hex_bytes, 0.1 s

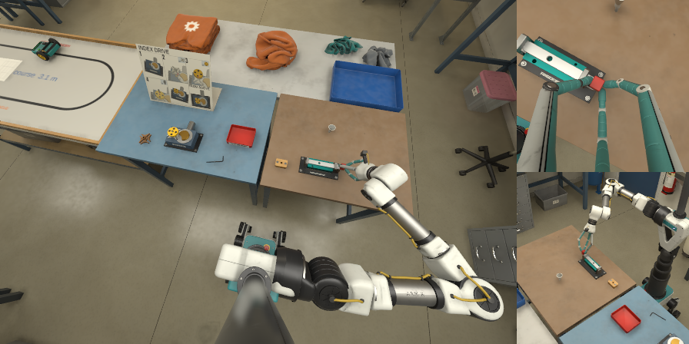R 434 853 355, -5 87 49, 97 16 -18, 17, tips 0 -28 203, 8 2 199, -8 3 200. Base. Camera 1783, -1 93 36, 100 1 0

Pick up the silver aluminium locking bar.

7FA7DC802800800800FD2800800800800800800800800800800800800
